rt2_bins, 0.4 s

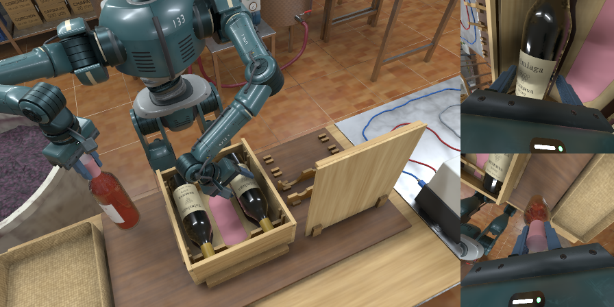R 388 -275 311, 0 0 -100, 72 -69 0, 29. L 446 71 89, -2 60 -80, 0 -80 -60, 81. Base. Camera 950 -92 876, -61 18 -77, 39 92 -9

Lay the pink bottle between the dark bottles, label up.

0 136 138 149 127 129 187 255 127 112 181 122 130 133 19 128 128 128
